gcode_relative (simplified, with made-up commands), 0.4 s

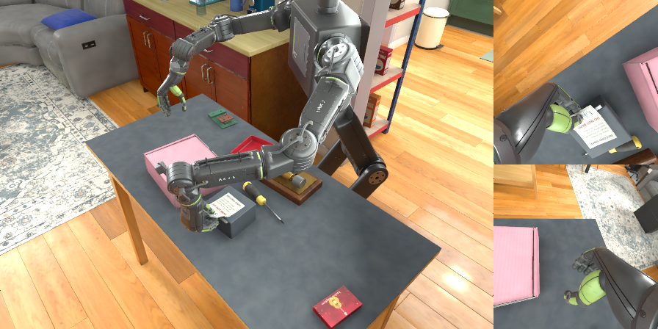R 542 -71 153, -23 22 -95, 95 -16 -27, 49, tips 15 14 125, 21 77 126, 4 79 126, -12 79 122, -27 79 110. L 469 412 91, -63 -45 -64, -52 -36 77, 0, tips 15 -38 124, 21 -49 125, 4 -52 124, -12 -47 122, -27 -49 109. Base. Camera 481 1151 898, -13 -75 -65, -98 18 -1

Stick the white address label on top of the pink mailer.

T1 G91 G1 X0.0 Y0.0 Z0.0 A0.0 B0.0 C0.0 S32.2
T1 M100 (thumb) 0.1 6.7 0.1
T1 M100 (index) 0.0 -6.1 -0.3
T1 M100 (middle) 0.0 -6.4 0.1
T1 M100 (ring) 0.0 -5.4 0.1
T1 M100 (little) 0.2 -5.9 0.0
T2 G91 G1 X3.6 Y2.9 Z52.8
T2 M100 (middle) -0.1 1.0 0.0
